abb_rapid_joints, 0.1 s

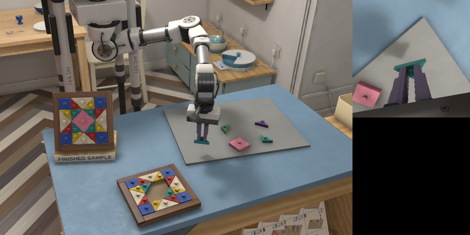R joints -70 104 98 95 77 81 12, 734 214 85, -1 0 -100, -57 -82 0, 11. Torso joints 678. Base. Camera 1786 -343 936, -77 33 -54, 39 92 1
MoveAbsJ [-70.1,103.6,98.4,94.6,76.9,81.3,12.3], vmax, fine, tool0;
g_MoveTo 10.9;
Set_torso [677.6];
Set_base [0.0,0.0,0.0];

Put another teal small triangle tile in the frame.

MoveAbsJ [-62.2,103.2,98.5,92.1,76.9,81.7,10.8], vmax, fine, tool0;
g_MoveTo 0.0;
Set_base [0.0,0.1,0.0];
